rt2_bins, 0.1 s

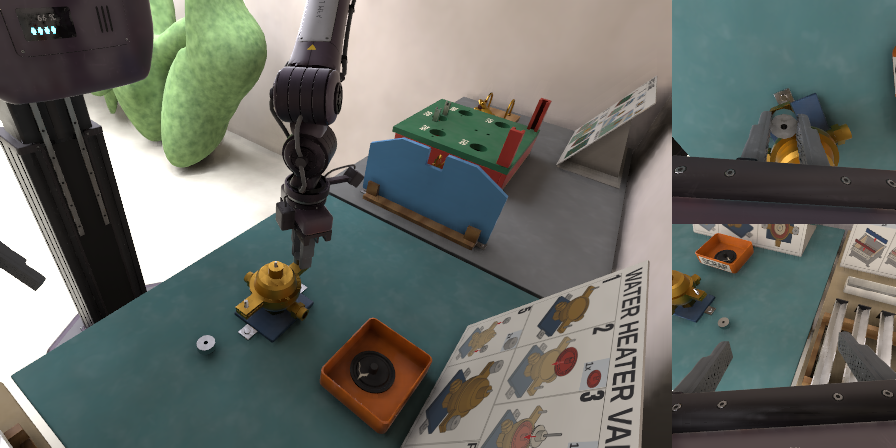R 385 -270 193, 74 30 -60, 42 -91 6, 110. L 492 118 87, 0 0 -100, 89 -47 0, 25. Base. Camera 799 -279 548, -42 68 -61, 80 59 11

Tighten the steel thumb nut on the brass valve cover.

0 128 128 128 128 128 128 0 128 128 128 128 128 85 255 128 128 128
